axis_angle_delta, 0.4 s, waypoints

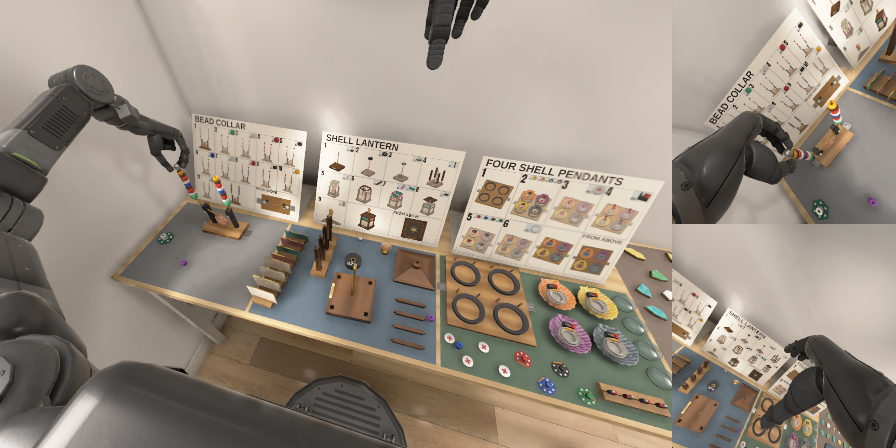R 437 0 579, 0 0 -100, 100 0 0, 96, tips 15 -12 123, 21 106 124, 4 106 125, -13 107 122, -28 104 102. L 493 583 257, -17 4 -99, -93 32 17, 14, tips 16 -31 125, 24 -61 125, 6 -60 126, -10 -42 57, -22 -42 52. Base. Head 15 49. Camera 71 24 659, 63 16 -76, 25 -97 0

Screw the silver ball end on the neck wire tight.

right position: 0.1 -0.1 0.0; rotation: 0.96 0.28 -0.03 0.1; thumb: 0.0 0.0 0.0
left position: 0.3 0.0 0.0; rotation: 0.03 0.51 0.86 38.5; gripper: 1.8; thumb: -0.1 0.1 0.0; index: 0.0 -0.2 0.0; middle: 0.0 -0.3 0.0; ring: 0.0 0.1 0.4; little: 0.0 0.1 0.3
base: 0.0 0.0 0.0
head: -0.1 -0.1
